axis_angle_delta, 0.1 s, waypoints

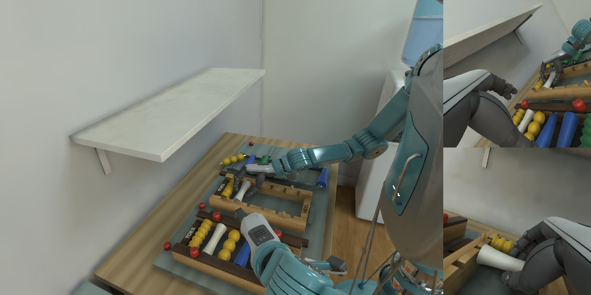R 557 9 54, 38 48 -79, 91 -6 40, 25, tips 14 27 124, 22 67 125, 4 66 124. L 420 283 170, 20 -39 -90, -70 59 -41, 96, tips 15 12 123, 21 -106 124, 4 -106 125. Base. Camera 315 623 618, 39 -77 -50, -91 -42 -6

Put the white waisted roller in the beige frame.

right position: -0.3 -0.3 3.3; rotation: 0.17 0.87 0.46 0.1; gripper: 2.6; thumb: 0.0 0.0 0.0; index: 0.0 0.0 0.0; middle: 0.0 0.2 0.1
left position: 0.0 0.0 0.0; rotation: -0.26 0.72 0.64 0.6
base: 0.0 0.0 0.0
